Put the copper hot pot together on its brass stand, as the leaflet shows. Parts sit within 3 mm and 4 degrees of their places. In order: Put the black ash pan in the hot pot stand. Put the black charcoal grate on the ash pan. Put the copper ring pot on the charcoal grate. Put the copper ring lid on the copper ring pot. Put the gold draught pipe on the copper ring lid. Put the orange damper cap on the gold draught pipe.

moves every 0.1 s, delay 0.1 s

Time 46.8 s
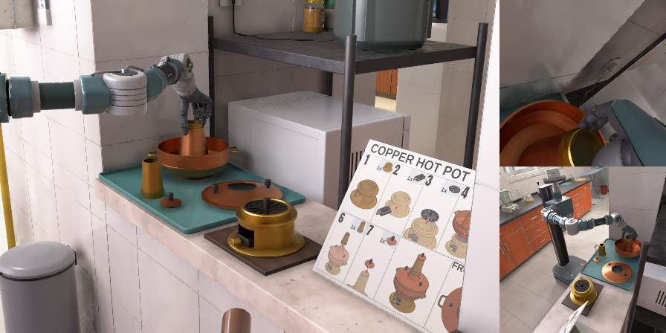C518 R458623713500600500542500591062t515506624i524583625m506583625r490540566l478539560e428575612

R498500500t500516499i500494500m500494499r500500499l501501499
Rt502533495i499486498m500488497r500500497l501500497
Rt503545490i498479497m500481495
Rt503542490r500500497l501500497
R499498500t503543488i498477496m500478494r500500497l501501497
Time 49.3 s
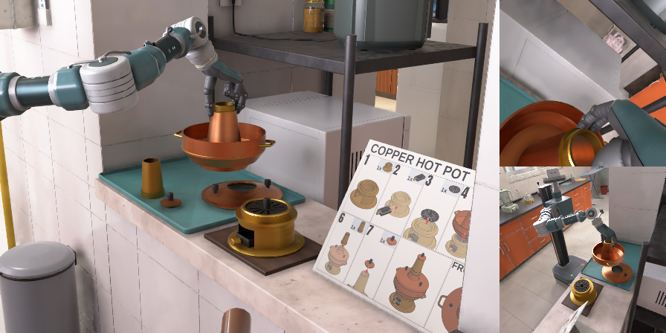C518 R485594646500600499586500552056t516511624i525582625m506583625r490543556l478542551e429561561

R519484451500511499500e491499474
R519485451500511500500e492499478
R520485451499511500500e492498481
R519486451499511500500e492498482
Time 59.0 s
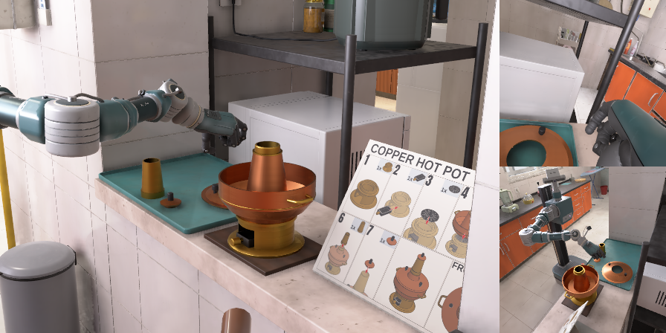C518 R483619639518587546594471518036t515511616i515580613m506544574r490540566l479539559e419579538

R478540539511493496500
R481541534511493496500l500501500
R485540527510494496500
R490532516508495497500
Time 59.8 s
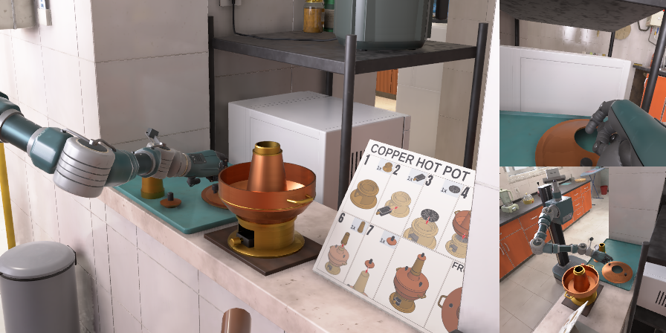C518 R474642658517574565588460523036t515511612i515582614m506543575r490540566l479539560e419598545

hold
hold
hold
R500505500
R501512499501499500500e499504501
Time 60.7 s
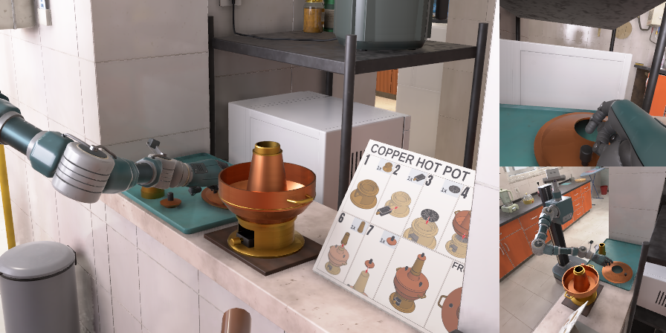C518 R474650658516574566588459524036t515511612i515582614m506543575r490540566l479539560e418603547

R499508500500500500500e498507502
R499503500
hold
hold
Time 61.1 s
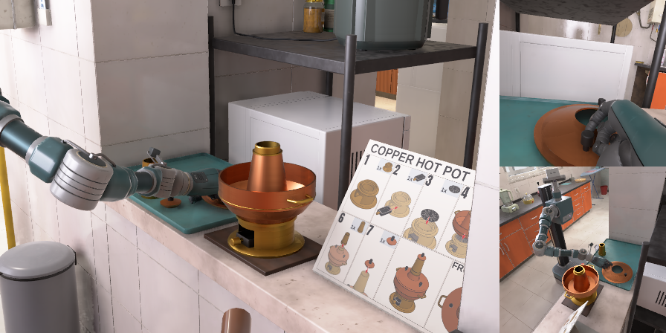C518 R474654657516574566588459524036t515512612i515582614m506543575r490540566l479539560e417605547

hold
Rt500503496i500498496
R499501501t501505495i501496494
Rt501505495i501496495
Rt500499501i501496497
Rt500502500i500498500m500500499
Rt500507499i501494499m500500497r500501498l500500498
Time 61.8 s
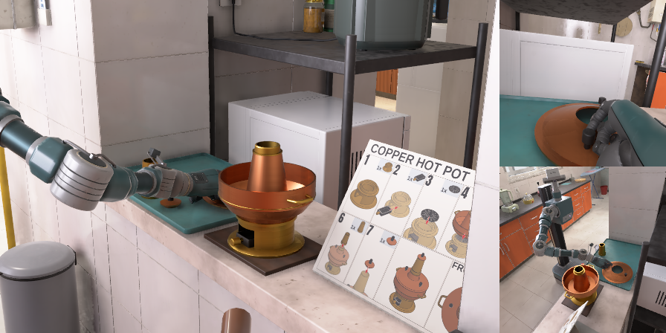C518 R475654657516574566588459524031t516514609i516578608m506543575r490540566l479539560e417605547

Rt500513497i501490499r500500497
R499499500t500513497i501489498m500500497l501500497
Rm500500497r500500497
Rm500500497r500500497l501501498
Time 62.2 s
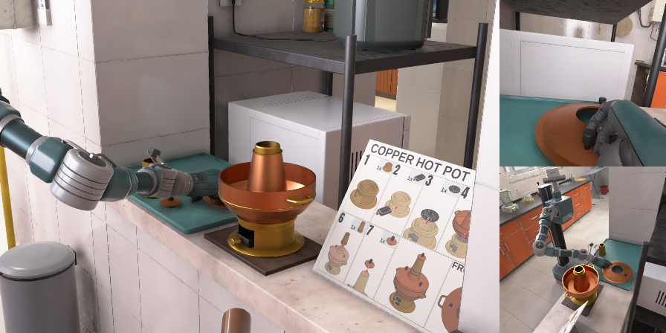C518 R474654657516574565588460524030t516515608i516577609m506544571r490540563l479539557e417605547

Rm500500497l501500498
Rm501500497r500500497l500500498
hold
Rm500500497r500501497l500500498
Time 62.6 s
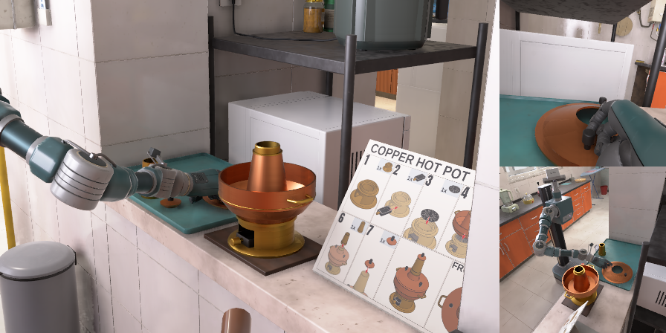C518 R474654657516574565588460524030t516515608i516577609m507544567r490540559l479540554e417605547

hold
Rm500500497l500501498
R500499501m500501498r499501498
hold
hold
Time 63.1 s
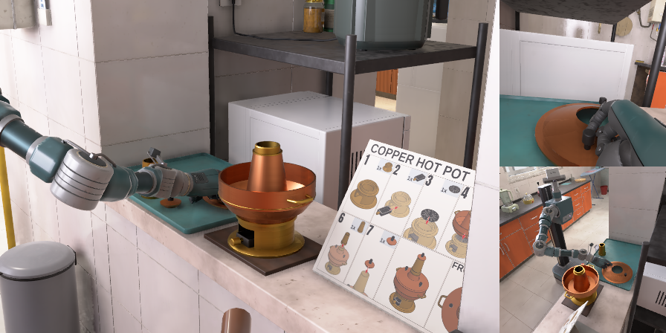C518 R475654657516574565588460524030t516515608i516577609m506544564r490541557l478541552e417605547

Rm500501499r500502499l500501499
hold
R499496500
R499493500
R499486500
R499478500
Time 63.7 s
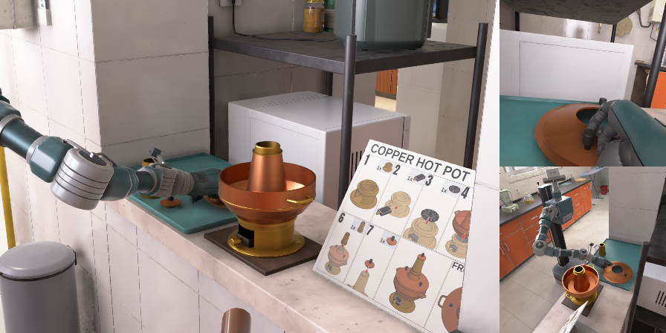C518 R475653657516574565588460524031t516515608i516577609m506545563r490543556l478542551e418603547

R499469500500501499500
R499461499500503499500
R500454498500504499500
R500448497500505499500e505472493
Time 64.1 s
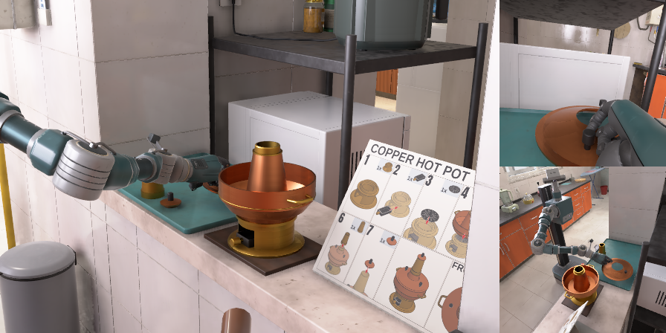C518 R475641657518574565589460522031t516516608i516577609m506545563r490543556l478542551e419596544

R501446495500506499500
R502446492500507499500
R503447489500509499500
R504447487500510499500
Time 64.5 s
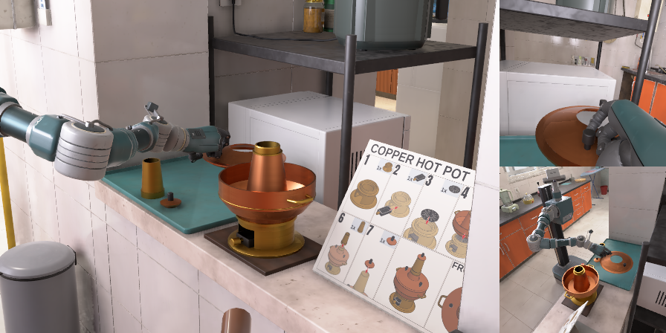C518 R476620655523574563590460514031t516516608i516577609m506545563r490543556l478542551e420586542

R506449484500512499500e500479495
R508452481500513499500
R509454476500515499500
R511459472500517499500
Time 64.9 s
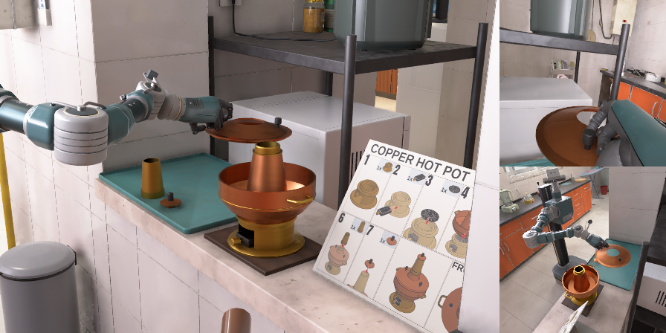C518 R479600647534574559591460498031t516516608i516577609m506545563r490543556l478542551e420578539

R512465469500519499500
R513473468500520499500
R513479467500520499500
R514485467499520499500
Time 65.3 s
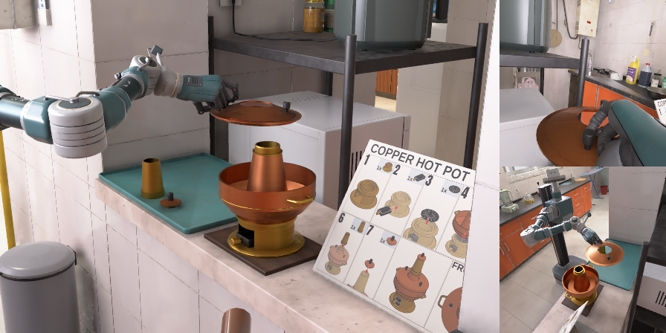C518 R485588634548574548588460475031t516516608i516577609m506545563r490543556l478542551e419575539

R514490467499520500500e500496499
R514495468500520500500e501495501
R513499469500520499500
R513503470499519499500
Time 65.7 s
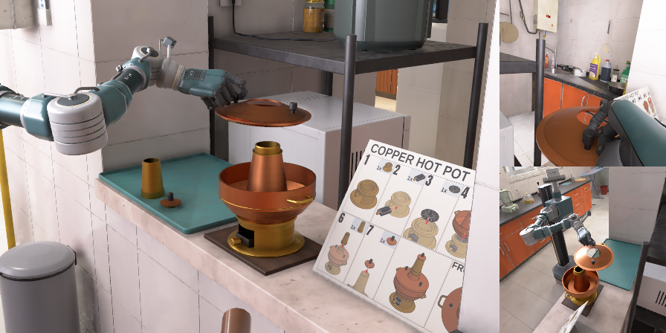C518 R491585620558574534578460451031t516516608i516577609m506545563r490543556l478542551e420574539

R512506472499519499500
R511509475499518499500
R508510481499517499500
R506509487499514499500
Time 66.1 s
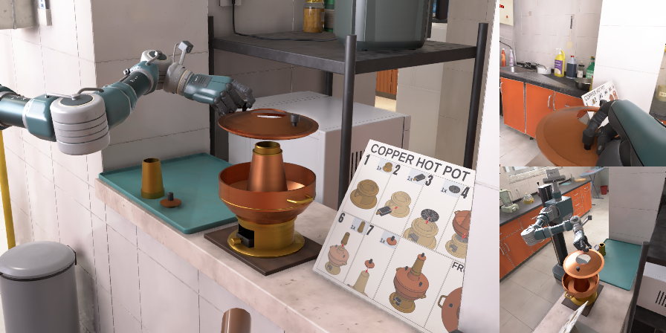C518 R497588608565574517563460434031t516516608i516577609m506545563r490543556l478542551e421576541

R503508492499511500500
R500506496499507500500
R499509499
R498515500499501499500
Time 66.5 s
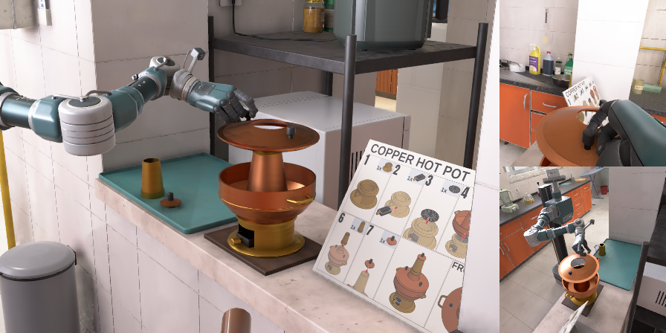C518 R498592605567574508554460426031t516516608i516577609m506545563r490543556l478542551e423577544

R499517500e499502498
R498514501e499501498
R498507501e500503501
R498503501t498512497i502489496e500502500
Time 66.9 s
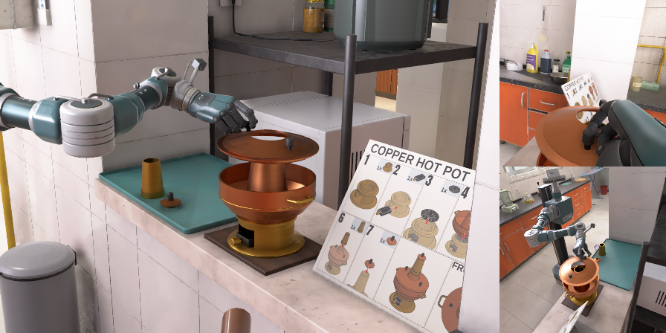C518 R498598605567574508553459426031t516516608i516577609m506545563r490543556l478542551e423578544

Re500501500
hold
hold
R498501500
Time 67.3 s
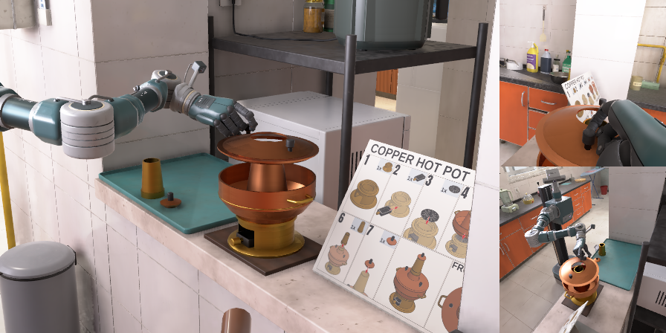C518 R498599605567574508553459426031t515516608i516577609m506545563r490543556l478542551e423578544

R497505500499500498500
R497511500499500497500
R497516501500500497500
R497520501
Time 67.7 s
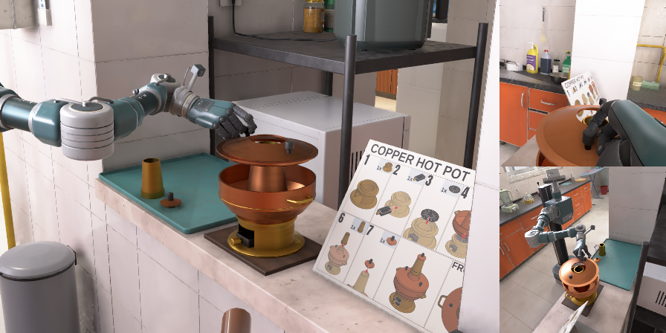C518 R498602605569572507552458426031t515516608i516577609m506545563r490543556l478542551e422580544

R498521501
R498520500499500499500
R498517500
R498513500
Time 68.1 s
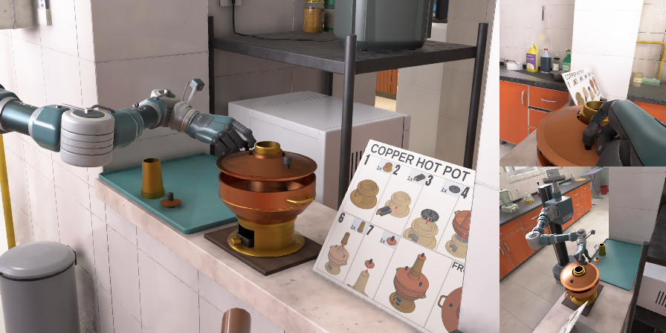C518 R498610605569572508552458426031t515516608i516577609m506545563r490543556l478542551e422584544

R499509501e500501500
R499506500e500500500
R499504500e500500500
R498502500
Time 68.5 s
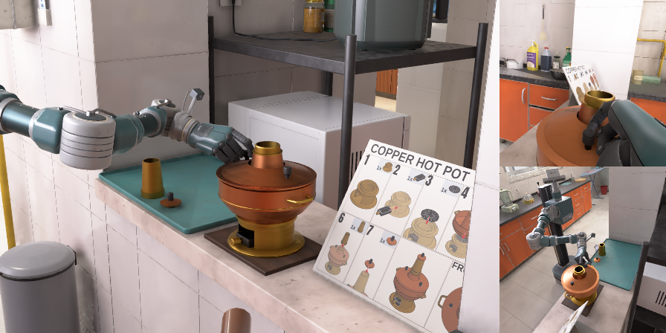C518 R498615605569572508552458426031t515516608i516577609m506545563r490543556l478542551e422584544

hold
Rt501512497
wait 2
R499499500500500500500t500506499i501495499
R499498500t499500500i500500501
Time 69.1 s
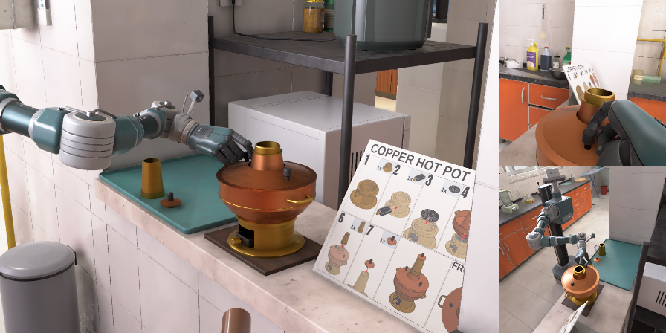C518 R498615605569572508552458426031t516516608i516577609m506545563r490543556l478542551e422584544

R499497500t499499501i499501502
R499496500t499498503i499501503
R499496501i500501504
R499496500
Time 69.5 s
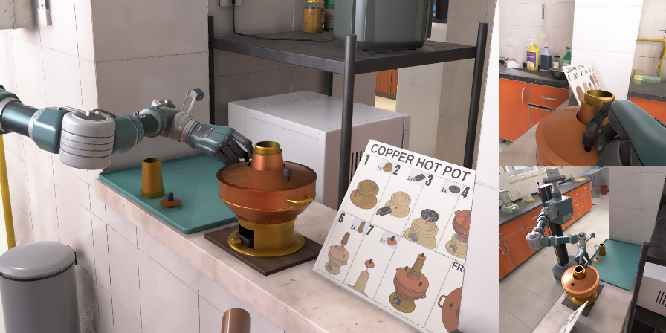C518 R498614605569572508552458426034t515513611i515579612m506545563r490543556l478542551e422584544

R499492500t500499502i500501501
R498486500i500501500m500499503r500498502l500499502
R498476501t500499501m500499505r500498504l501498502
R498471501t500499500i500502500m500498507l501498503
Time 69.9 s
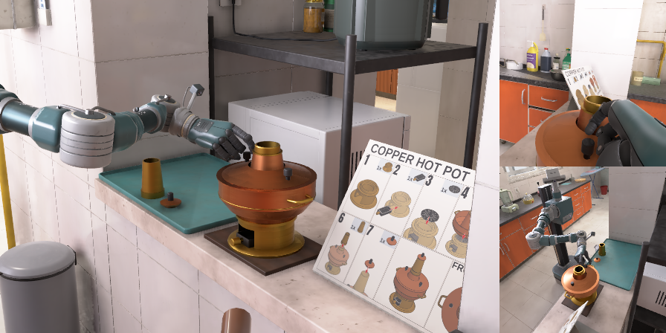C518 R498609605569572508552458426035t515512612i515580614m506544565r490541558l478541553e422583544

R498474501500499501500m500499507r500499507l501498503
R496483502500497502500m500500506l500499505
R490490508499494505500i500501500
R482493516499491508500m500500502r500500502e500492499
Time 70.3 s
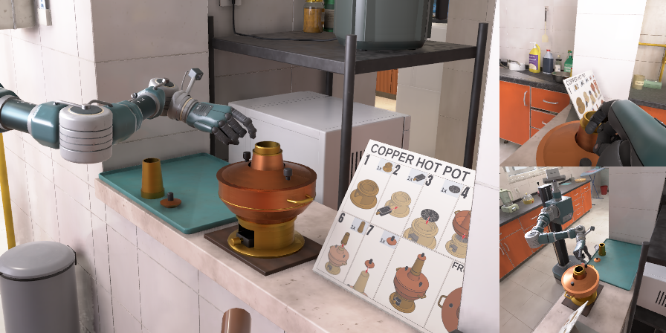C518 R496602606566574510556460428036t515512612i515582614m506544573r490540564l478539557e422580543

R471498526498488511500m500500501r500500502l501500502e501491500
R464503533498486512500m500500501
R460506537497486513500
R460508538496486512500
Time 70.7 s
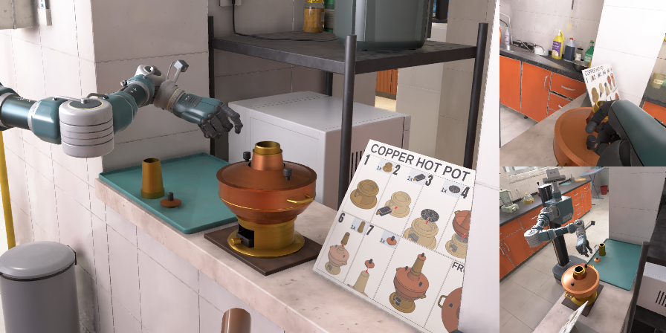C518 R483603619551584519574468440036t515512612i515582614m506544574r490540566l479539559e423578545

R459509538495486512500
R459511538495486511500e509499521
R459511538494486510500
R459512538493486510500
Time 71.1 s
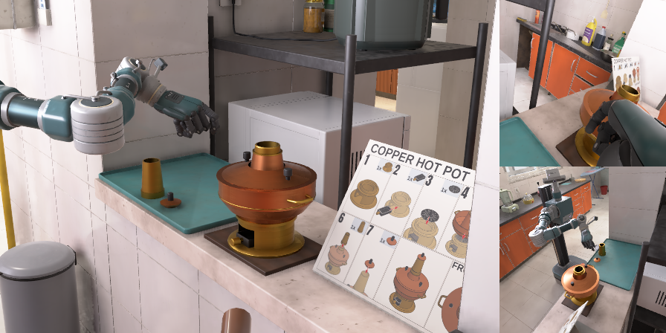C518 R467607634534592521588477458036t515512612i515582614m506544574r490540566l479539559e427578554

R459512538493486510500
R460514538492486510500
R461514537492485509500e507501535
R461515537491485509500e506501536
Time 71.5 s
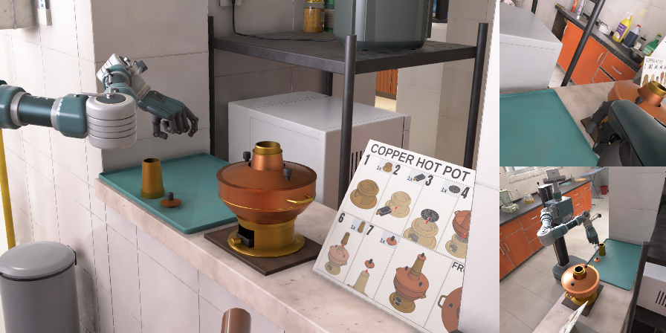C518 R451613649517597516597487478036t515512612i515582614m506544574r490540566l479539559e431579567

R463515535491485508500e505500534
R465516533491485507500
R472514527491485506500
R478512521492487505500
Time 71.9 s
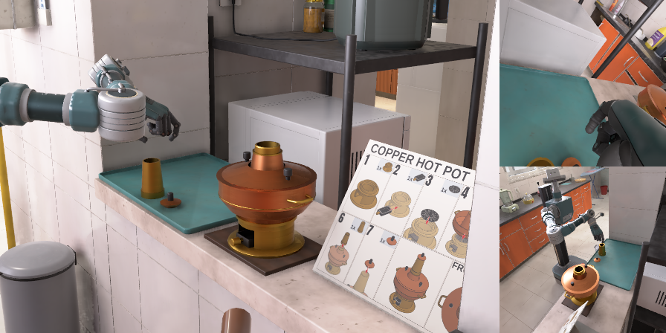C518 R437619662505600505600495500036t515512612i515582614m506544574r490540566l479539559e432580581

R487509512494491504500
R493505506496494502500
R498502502498497501500
hold
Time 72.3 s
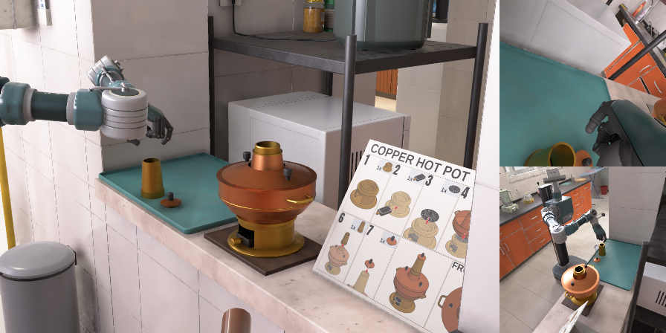C518 R434622665501600499600500510036t515512612i515582614m506544574r490540566l479539559e432581585

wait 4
R498500500
hold
hold
hold
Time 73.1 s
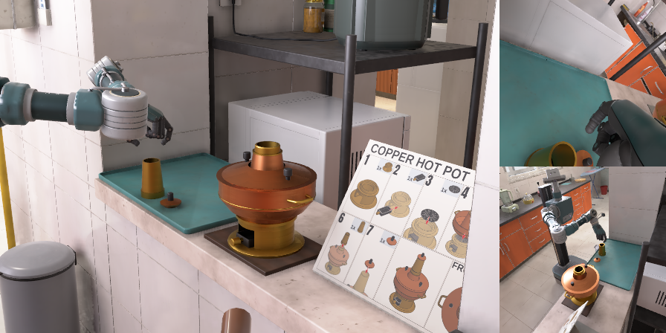C518 R434622665500600499600500510036t515511612i515582614m506544574r490540566l479539559e432581585

Rt501499501i500501501
Rt501495506i499507507
Rt501487511i499515511
Rt500481510i500520509
Rt500482505i501515503
hold
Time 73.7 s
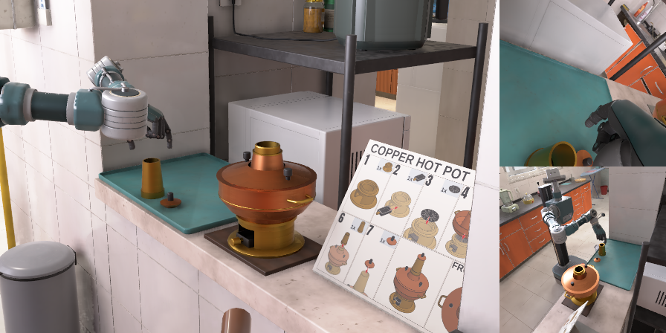C518 R434622665500600499600500510066t516493624i515603624m506544574r490540566l479539559e432581585

Rt500495499
hold
hold
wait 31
R499503501t500508502i500492502
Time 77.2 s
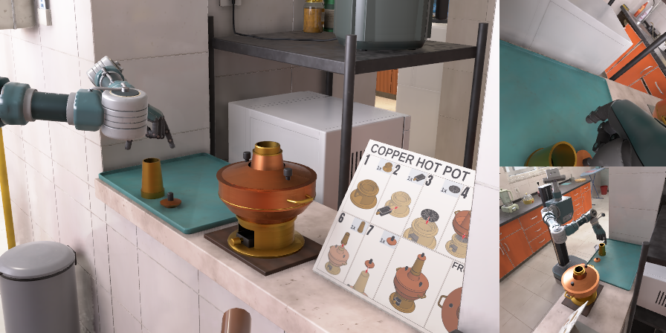C518 R434622665500600499600500510072t516488623i515605624m506544574r490540566l479539559e432581585

R500507501t500513502i500486502
R500514501501500500500t499516501i500484501
R500519501t499512500i500488500
R500522501t500509500i500491500
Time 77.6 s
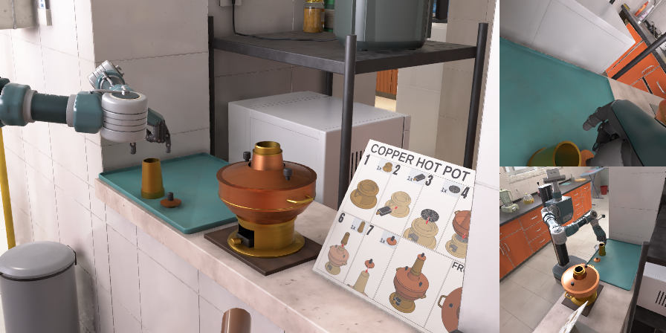C518 R434627666500600500600500510047t515504625i515588625m506544574r490540566l479539559e432584584

R499521501t500504500i500495500
R499516501t500504500e499505500
R499511500t501516499i501486499m500500498r500500498l500501499
R499504500500500500500t500503500i499500500m500500501r499500500l500501500
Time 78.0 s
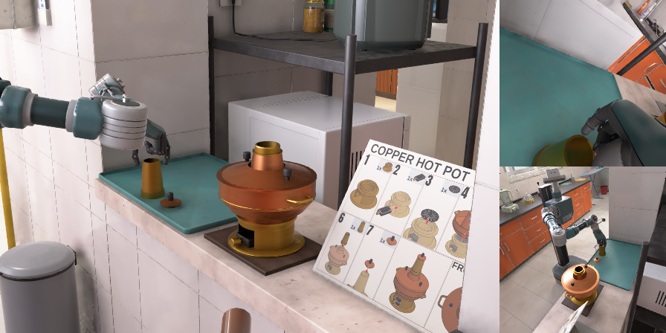C518 R434634666500600500600500510036t515511625i515581625m506544574r490540566l479539559e432586584

Rt500510499i500490499m500500499r500500499l500500499
R499500500t499495500i499507500m500500501r500500501l500500501
Ri500505500
Rt500494500i500507500
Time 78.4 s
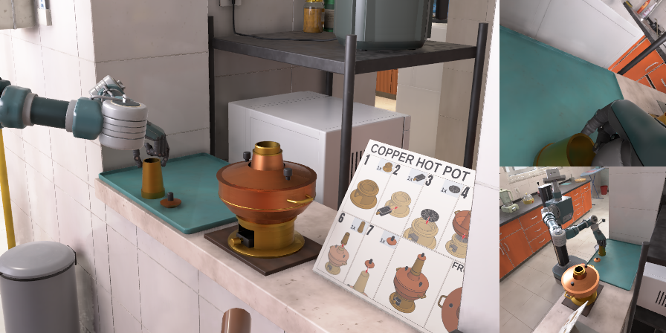C518 R434635666500600500600500510035t515512624i515581625m506544574r490540566l479539559e432587584

Rt500497500i500502500
Rt500506500i500495500
R499500500t500506500i500495500
Ri500495500
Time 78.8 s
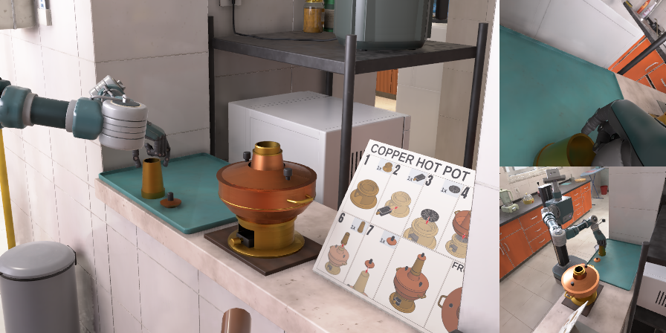C518 R434635666500600500600500510033t515514625i515580625m506544574r490540566l479539560e432587584

Rt500504500i500495500
Rt500499500i500495500
Ri500495500
Rt501507499i501493499m500500499r500500499l500500499
Rt501517498i502486498m500500497r500500497l500500497
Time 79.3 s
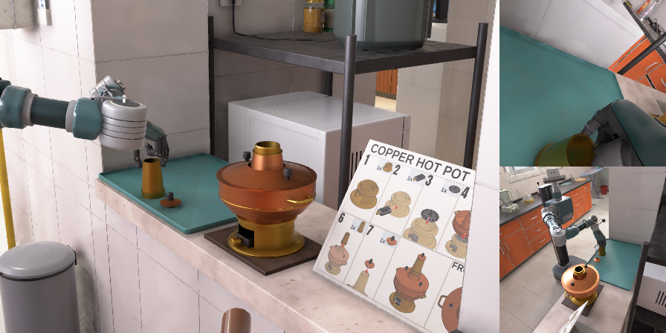C518 R434635666500600500600500510031t515514624i515576625m506544574r490540566l478539559e432587584

R498497501t502524495i503480495l501500497
R498491501t501522496m500500497r500500497
R502482498t501523495i502478495m500500497r500500497l501501498
R508475491m500500497l501501498
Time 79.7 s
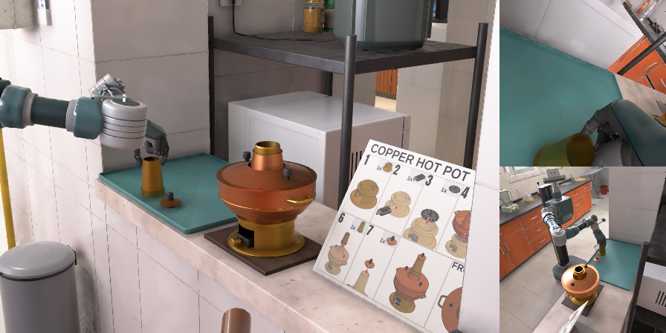C518 R434632666500600500600500510028t515517624i516575625m506544570r490540562l479540556e432585584

R515469483t502523495m500500497r500500497l500500498
R523464476m500500497r500500497l500500498
R528462471e499479463
R530462468m500500497r500501497l500501498e497479461
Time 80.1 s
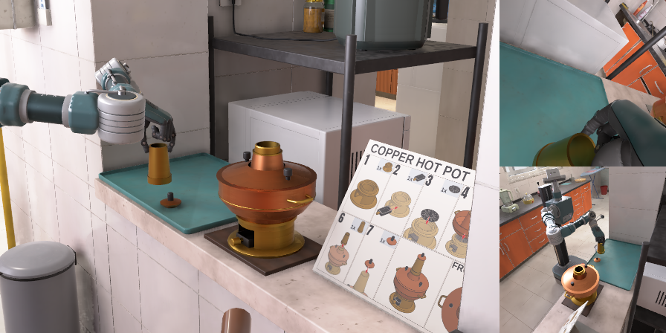C518 R443619657500600500600500510028t515517624i515576625m506544566r490540559l479540554e432579573

R530463467e494482464
R531464468
R532464468m500501498r500501499l500501498
R531468467
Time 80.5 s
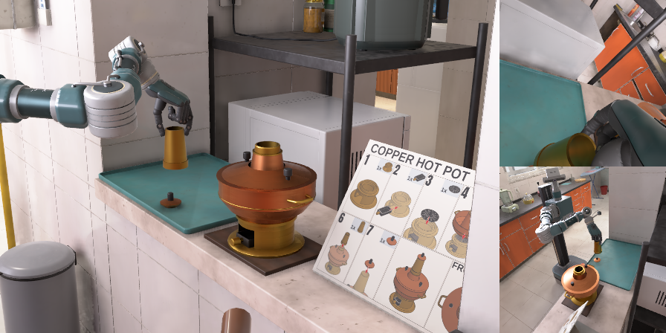C518 R456605643500600500600500510028t515517624i515576625m506544564r490541557l478541552e429572560

R532466466
R532466466r499501499
R533466466
R532468466e491488481
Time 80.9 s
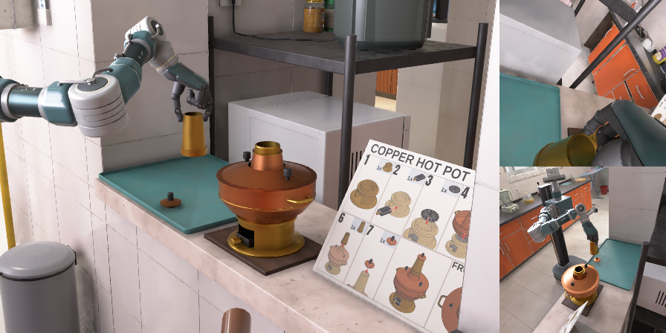C518 R469592629500600500600500510028t515517624i515576625m506545563r490542556l478542551e426568550

R533469465
R533468465
R533469465
R533471465
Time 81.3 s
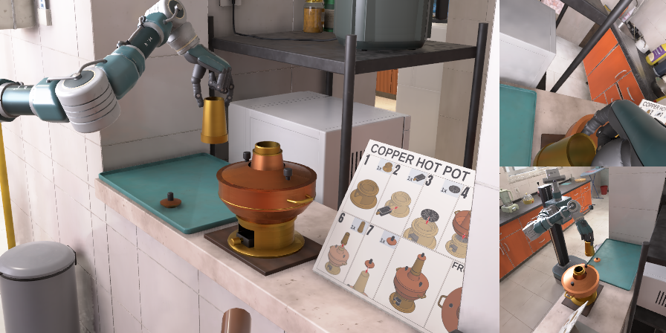C518 R482580615500600500600500510028t515517624i515576625m506545563r490542556l478542551e423564546

R534472464
R535473463
R535476463
R536479462
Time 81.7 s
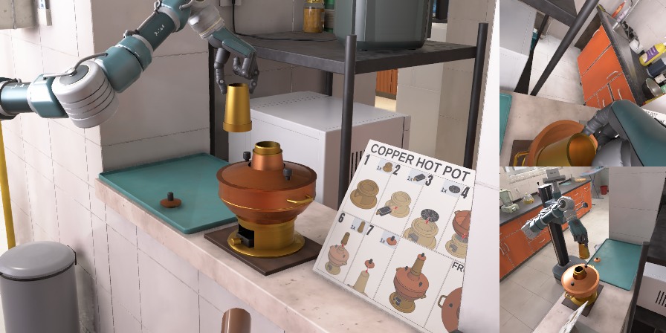C518 R497570600500600500600500510028t515517624i515576625m506545563r490542556l478542551e423561546

R533489465e501491504
R528501470
R518511479
R509514489
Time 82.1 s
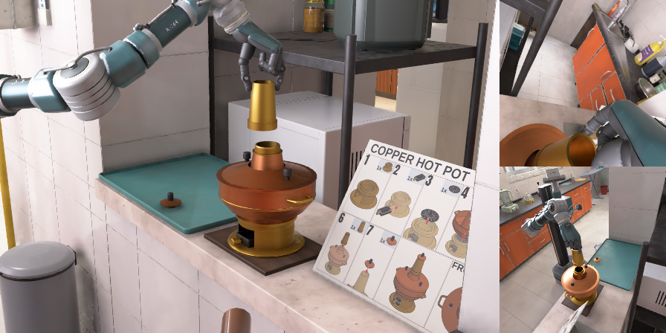C518 R508569587499600500600501510028t515517624i515576625m506545563r490542556l478542551e423560546

R501511498
R498505501
hold
hold
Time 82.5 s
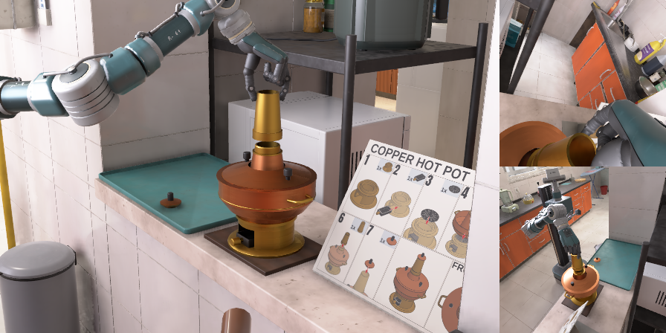C518 R509572586500600500600500510028t515517624i515576625m506545563r490542556l478542551e423561545

R498500501
R499501501
R499502501
R499503502
